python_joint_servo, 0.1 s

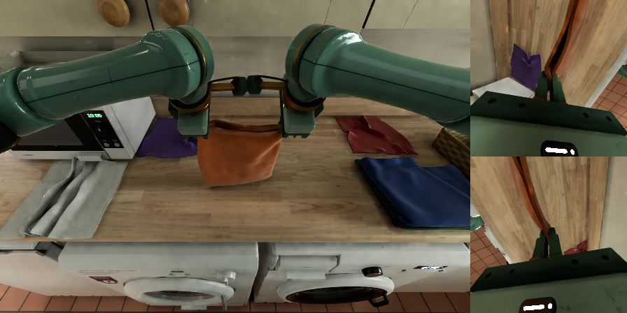R joints 93 33 -78 115 106 -117 27, 487 -111 1186, 48 1 -88, 88 0 48, 5. L joints 93 26 -78 112 106 -121 33, 484 73 1186, 49 0 -87, -87 0 -49, 7. Torso joints 427. Base. Head 0 46. Camera 120 0 1465, 70 0 -72, 0 -100 0
right.servo_j([1.626, 0.578, -1.359, 2.001, 1.847, -2.047, 0.476])
right.gripper.move(0.005)
left.servo_j([1.618, 0.456, -1.355, 1.955, 1.853, -2.113, 0.569])
left.gripper.move(0.007)
torso.move(0.427)
base.move(0.000, 0.000, 0.000)
head.move(0.001, 0.799)

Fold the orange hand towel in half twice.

right.servo_j([1.619, 0.596, -1.386, 2.076, 1.844, -2.047, 0.539])
right.gripper.move(0.000)
left.servo_j([1.604, 0.468, -1.374, 2.028, 1.855, -2.129, 0.641])
torso.move(0.425)
